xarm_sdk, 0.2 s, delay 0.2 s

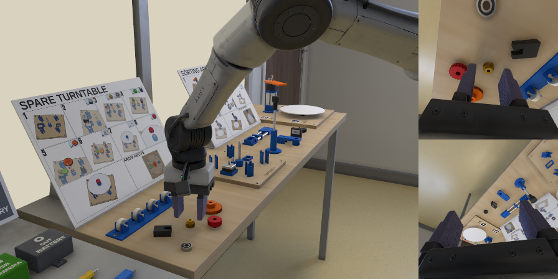R 532 101 1175, 0 0 -100, 0 100 0, 94. L 266 680 839, 0 0 -100, 57 82 0, 39. Base. Camera -443 905 1217, 90 -34 -29, -36 -93 -1
right.set_servo_cartesian([532.1, 100.8, 1175.0, 179.9, 0.0, -180.0])
right.set_gripper_position(850)
left.set_servo_cartesian([266.0, 680.4, 838.6, -179.8, 0.1, 145.0])
left.set_gripper_position(357)
base.move(0.0, 0.0, 0.0)

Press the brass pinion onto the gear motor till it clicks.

right.set_servo_cartesian([532.0, 101.1, 1175.0, 180.0, 0.0, -180.0])
left.set_servo_cartesian([267.1, 680.6, 822.9, -179.9, 0.0, 144.9])
left.set_gripper_position(257)
base.move(0.0, 0.1, 0.0)
